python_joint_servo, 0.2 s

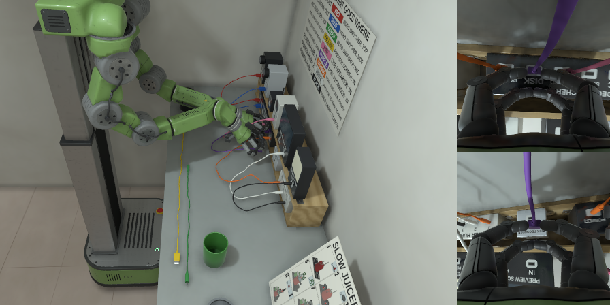R joints -25 -21 54 62 -15 -66 -26, 603 -79 86, 75 -16 -64, 21 98 0, 14, tips 19 -14 131, 18 17 130, -18 5 132, -18 -5 131. L joints -16 -16 44 53 -32 -27 -38, 658 95 55, 90 -1 -43, -1 100 -3, 18, tips 17 17 131, 18 -17 131, -18 -7 131, -18 7 131. Torso joints 800. Base. Camera 295 -1162 1070, 12 73 -68, 99 -8 9
right.servo_j([-0.443, -0.370, 0.948, 1.084, -0.270, -1.159, -0.447])
right.gripper.move(0.014)
right.move_thumb(0.019, -0.014, 0.131)
right.move_index(0.018, 0.017, 0.130)
right.move_middle(-0.018, 0.005, 0.132)
right.move_ring(-0.018, -0.005, 0.131)
left.servo_j([-0.281, -0.273, 0.771, 0.932, -0.560, -0.464, -0.659])
left.gripper.move(0.018)
left.move_thumb(0.017, 0.017, 0.131)
left.move_index(0.018, -0.017, 0.131)
left.move_middle(-0.018, -0.007, 0.131)
left.move_ring(-0.018, 0.007, 0.131)
torso.move(0.800)
base.move(0.000, 0.000, 0.000)

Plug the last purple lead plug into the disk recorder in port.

right.servo_j([-0.443, -0.373, 0.949, 1.086, -0.270, -1.160, -0.447])
right.gripper.move(0.000)
right.move_thumb(0.019, -0.007, 0.126)
right.move_index(0.017, 0.004, 0.123)
right.move_middle(-0.018, -0.009, 0.122)
right.move_ring(-0.018, 0.009, 0.122)
left.servo_j([-0.283, -0.273, 0.769, 0.935, -0.566, -0.464, -0.653])
left.gripper.move(0.024)
left.move_thumb(0.017, 0.020, 0.131)
left.move_index(0.018, -0.021, 0.131)
left.move_middle(-0.018, -0.010, 0.130)
left.move_ring(-0.018, 0.010, 0.130)
